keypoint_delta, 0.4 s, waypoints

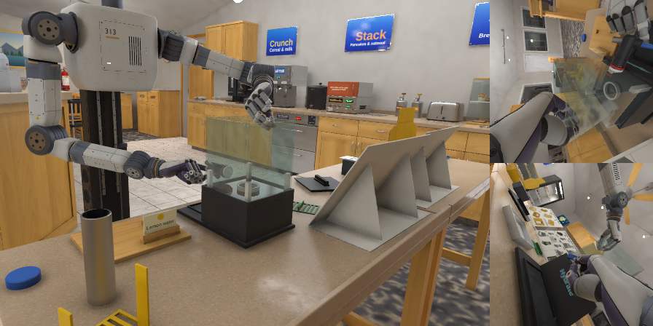R -122 314 972, 68 60 -41, 72 -65 24, 0, tips 33 78 94, 28 107 122, 5 40 64, -10 38 58, -22 38 54. L 76 103 933, 52 67 -53, 72 0 70, 0, tips 15 -40 124, 24 -52 124, 5 -52 125, -10 -42 56, -22 -42 51. Camera 1174, 1 23 97, 100 -4 0

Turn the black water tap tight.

R510451510500498500500498500t500501501i501503499m500500500r500500500l500499501 L500500500499500500499500500t504471486i497512494m500515491r500499500l501500500
